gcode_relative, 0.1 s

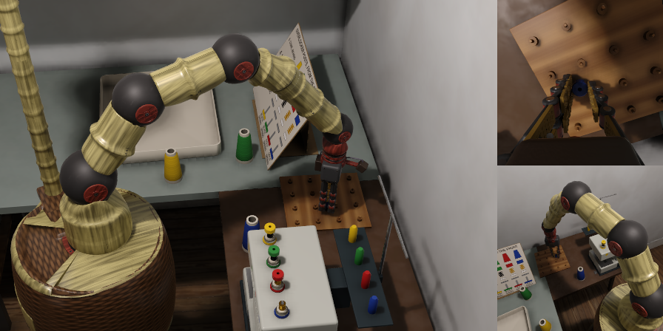R 683 -34 47, -1 0 -100, 67 74 0, 24. Base. Camera -168 -1185 1521, 33 65 -69, 89 -46 0

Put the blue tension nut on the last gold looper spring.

G91 G1 X-5.7 Y-5.2 Z20.3 A0.0 B-0.1 C-0.5 S21.2
